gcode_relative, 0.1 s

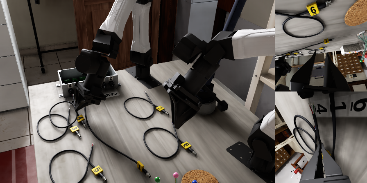R 403 -203 31, 52 8 -85, -85 15 -51, 4. L 229 120 110, 66 -9 -75, 42 87 26, 26. Camera 649 547 603, -46 -69 -55, -84 55 1

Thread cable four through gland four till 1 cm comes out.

T1 G91 G1 X0.5 Y-1.1 Z0.1 A-0.1 B0.0 C0.1 S0.0
